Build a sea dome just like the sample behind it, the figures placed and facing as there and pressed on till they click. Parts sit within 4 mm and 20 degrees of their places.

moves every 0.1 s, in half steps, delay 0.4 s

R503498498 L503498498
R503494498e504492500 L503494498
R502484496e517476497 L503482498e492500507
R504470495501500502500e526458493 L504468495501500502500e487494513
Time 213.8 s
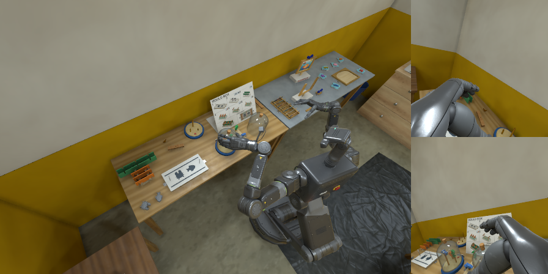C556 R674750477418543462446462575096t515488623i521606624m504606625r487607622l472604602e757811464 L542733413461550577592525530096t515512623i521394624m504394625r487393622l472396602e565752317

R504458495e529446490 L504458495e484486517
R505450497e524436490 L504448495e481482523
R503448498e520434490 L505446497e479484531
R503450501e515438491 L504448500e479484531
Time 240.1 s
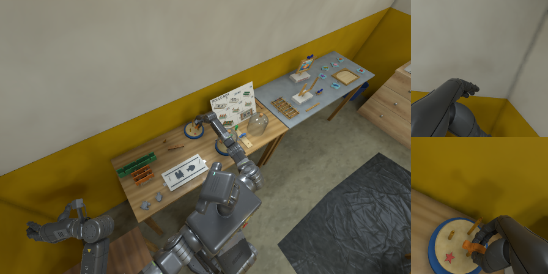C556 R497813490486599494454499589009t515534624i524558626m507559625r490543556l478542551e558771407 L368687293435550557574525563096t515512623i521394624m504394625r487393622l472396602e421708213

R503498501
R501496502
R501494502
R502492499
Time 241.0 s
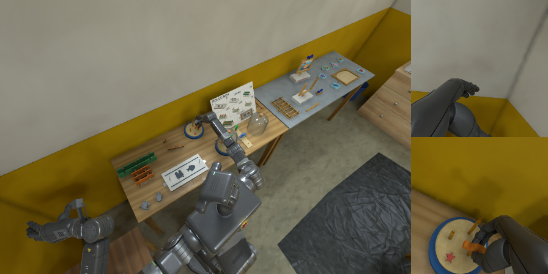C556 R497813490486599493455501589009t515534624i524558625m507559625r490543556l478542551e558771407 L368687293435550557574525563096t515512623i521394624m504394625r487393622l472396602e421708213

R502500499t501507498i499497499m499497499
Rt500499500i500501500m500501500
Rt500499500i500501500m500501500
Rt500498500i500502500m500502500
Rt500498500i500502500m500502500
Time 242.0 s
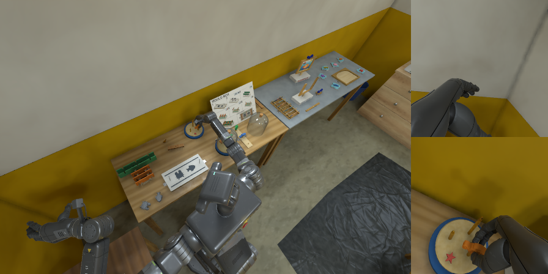C556 R497813490486599493455500589016t515531624i524561626m507563625r490543556l478542551e558771407 L368687293435550557574525563096t515512623i521394624m504394625r487393622l472396602e421708213

R503488501m499500500l501499505
R506476499t501497500i500503500m499503500r500498503l500499504
R523456495500498500500t501496500i500505500m500505500r500498503l500499504
R541442491m500504500r500499503l500500502
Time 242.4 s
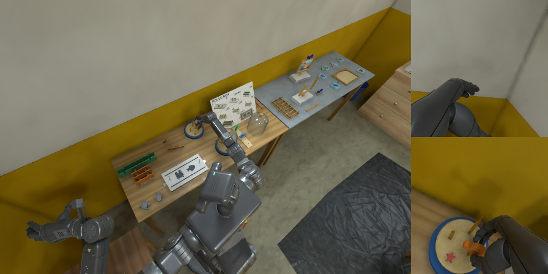C556 R497813490486599493455500589021t514529624i524564626m507565625r490541560l478540554e558771407 L368687293435550557574525563096t515512623i521394624m504394625r487393622l472396602e421708213

R563432488502498499500t500498500
R578434485501498497500r500501501
R589442488499496498500r500501501
R594450492500496500500r500501501
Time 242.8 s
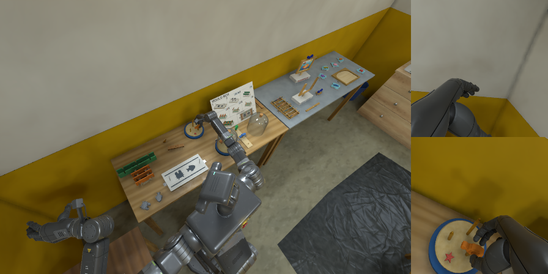C556 R500807490486599493455500589027t515526624i524568626m506568625r490539564l478539559e562771408 L368687293435550557574525563096t515512623i521394624m504394625r487393622l472396602e421708213

R594462497500496500500
R594472501499496498500r500500501
R598486504499496498500
R599498505501496497500
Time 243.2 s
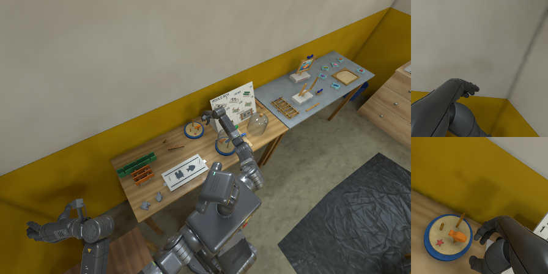C556 R516794487487599493453500588029t515525624i524569626m506569625r490540565l478539559e577770407 L368687293435550557574525563096t515512623i521394624m504394625r487393622l472396602e421708213

R602510510501496497500
R604520514501496497500
R605532515499496498500
R598540515502496499500
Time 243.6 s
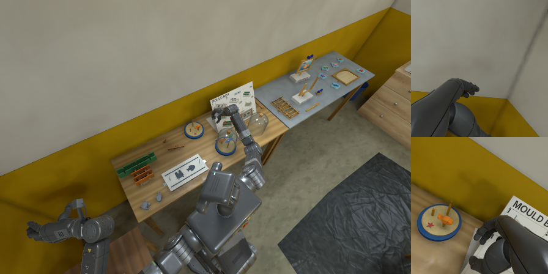C556 R538790487489599494450500587029t515525624i524569626m506569625r490540566l478539559e590767405 L368687293435550557574525563096t515512623i521394624m504394625r487393622l472396602e421708213

R592548517502496499500
R582552516501496497500
R568550512
R552544508501498497500
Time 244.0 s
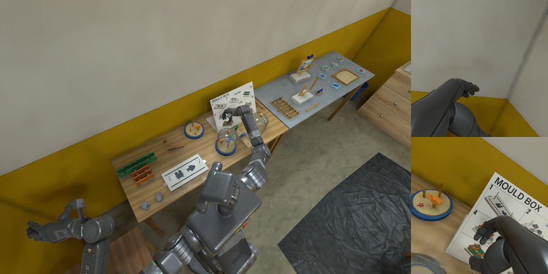C556 R559796490490599494448500585029t515525624i524569626m506569625r490540566l478539559e599765402 L368687293435550557574525563096t515512623i521394624m504394625r487393622l472396602e421708213

R536534506502498499500
R521520504
R508508502
hold
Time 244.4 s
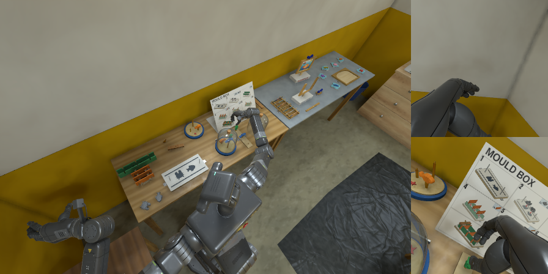C556 R574806493491599494446500584029t515525624i524569626m506569625r490540566l478539559e601765401 L368687293435550557574525563096t515512623i521394624m504394625r487393622l472396602e421708213

hold
hold
hold
R497500499
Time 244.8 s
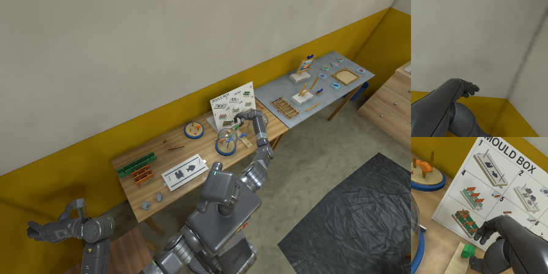C556 R577809494491599494446500584029t515525624i524569626m506569625r490540566l478539559e601765401 L368687293435550557574525563096t515512623i521394624m504394625r487393622l472396602e421708213

R496500500
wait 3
R497510499
R497524499
R499538498
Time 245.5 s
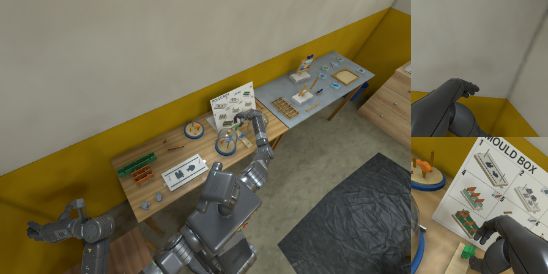C556 R576809494491599494446500584029t515525624i524569626m506569625r490540566l478539559e601765401 L368687293435550557574525563096t515512623i521394624m504394625r487393622l472396602e421708213

R500538500
R498532501
R498522501
hold
R500502500
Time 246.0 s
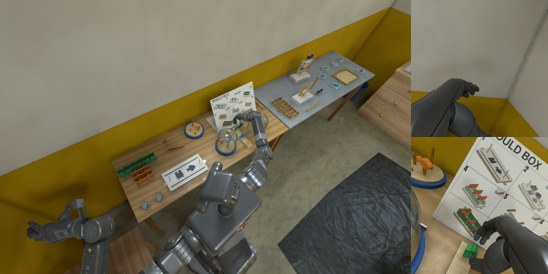C556 R576815493491599494446500584029t515525624i524569626m506569625r490540566l478539559e599767401 L368687293435550557574525563096t515512623i521394624m504394625r487393622l472396602e421708213

hold
Rt500504500i499494500m500495500
hold
Rt500504500i500494500m500495500
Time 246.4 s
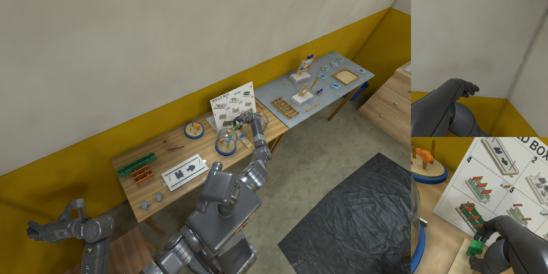C556 R576819493491599494446500584029t515525624i524569626m506569625r490540566l478539559e598768401 L368687293435550557574525563096t515512623i521394624m504394625r487393622l472396602e421708213

Rt500504500i500494500m500495500
Ri500494500m500495500
Rt500503500i500494500m500495500
Rt500504500i500493499m500495500
Rt500499500i500499499m500495500
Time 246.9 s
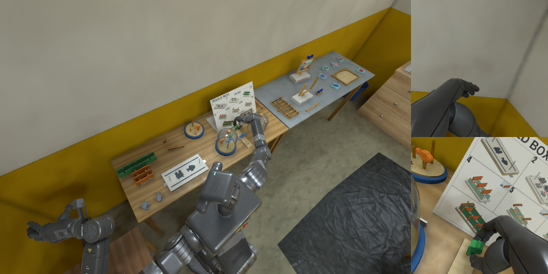C556 R576818494491599494446500584020t515529624i524563626m506564625r490540566l478539559e598768401 L368687293435550557574525563096t515512623i521394624m504394625r487393622l472396602e421708213

Rt500505499i499497499m500499499r500500499
Rt501512497i499495498m500498498r500500497l501500498
Rt501517495i499493498m500496497
Rt501515495m499494497r500500497l501501497
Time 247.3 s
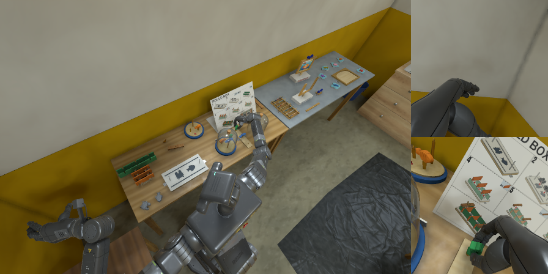C556 R576818494491599494446500584013t515530625i524557626m506558626r490540566l478539559e598768401 L368687293435550557574525563096t515512623i521394624m504394625r487393622l472396602e421708213

Ri498491497m499493497r500500497
Rr500500497l500500498
Rt502514496r500500497l500500498
hold
